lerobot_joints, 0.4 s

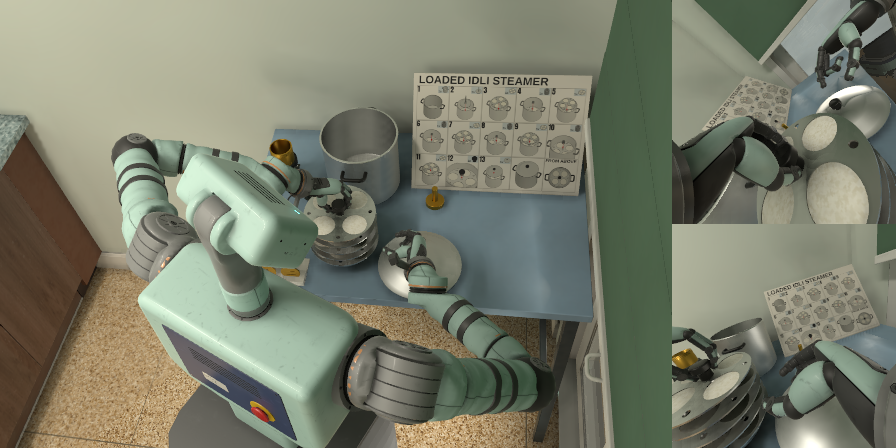R joints 37 34 -68 101 -3 -34 145, 440 44 148, 8 88 -47, 100 -9 0, 22, tips 12 16 104, 13 63 106, 5 37 63. L joints 53 71 -76 114 44 -33 56, 458 200 163, 14 -10 -99, -80 57 -17, 18, tips 13 -25 104, 18 -58 105, 3 -54 105. Torso joints 379. Base. Camera -326 -490 1412, 46 42 -78, 55 -83 -12
{"right_j1.pos": 36.8, "right_j2.pos": 34.1, "right_j3.pos": -68.0, "right_j4.pos": 101.3, "right_j5.pos": -3.3, "right_j6.pos": -33.6, "right_j7.pos": 144.8, "right_grip.pos": 27, "right_thumb_x.pos": 12.5, "right_thumb_y.pos": 15.8, "right_thumb_z.pos": 104.5, "right_index_x.pos": 12.8, "right_index_y.pos": 63.1, "right_index_z.pos": 105.7, "right_middle_x.pos": 5.2, "right_middle_y.pos": 36.7, "right_middle_z.pos": 62.7, "left_j1.pos": 52.6, "left_j2.pos": 70.5, "left_j3.pos": -76.5, "left_j4.pos": 113.9, "left_j5.pos": 44.2, "left_j6.pos": -32.7, "left_j7.pos": 55.9, "left_grip.pos": 23, "left_thumb_x.pos": 13.0, "left_thumb_y.pos": -24.8, "left_thumb_z.pos": 103.7, "left_index_x.pos": 18.0, "left_index_y.pos": -57.8, "left_index_z.pos": 105.1, "left_middle_x.pos": 2.9, "left_middle_y.pos": -53.9, "left_middle_z.pos": 104.9, "t1.pos": 379.2, "forward.pos": 0.0, "left.pos": 0.0, "turn_left.pos": 0.0}

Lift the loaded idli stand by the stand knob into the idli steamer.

{"right_j1.pos": 36.6, "right_j2.pos": 34.1, "right_j3.pos": -68.0, "right_j4.pos": 101.4, "right_j5.pos": -3.5, "right_j6.pos": -33.5, "right_j7.pos": 144.8, "right_grip.pos": 27, "right_thumb_x.pos": 12.6, "right_thumb_y.pos": 15.5, "right_thumb_z.pos": 104.5, "right_index_x.pos": 12.2, "right_index_y.pos": 63.6, "right_index_z.pos": 105.7, "right_middle_x.pos": 5.1, "right_middle_y.pos": 36.6, "right_middle_z.pos": 62.8, "left_j1.pos": 59.9, "left_j2.pos": 74.8, "left_j3.pos": -76.8, "left_j4.pos": 119.3, "left_j5.pos": 53.6, "left_j6.pos": -36.7, "left_j7.pos": 55.4, "left_grip.pos": 4, "left_thumb_x.pos": 15.0, "left_thumb_y.pos": -45.7, "left_thumb_z.pos": 95.6, "left_index_x.pos": 17.1, "left_index_y.pos": -41.9, "left_index_z.pos": 100.1, "left_middle_x.pos": 3.3, "left_middle_y.pos": -47.3, "left_middle_z.pos": 102.0, "t1.pos": 379.6, "forward.pos": 0.0, "left.pos": 0.0, "turn_left.pos": 0.0}
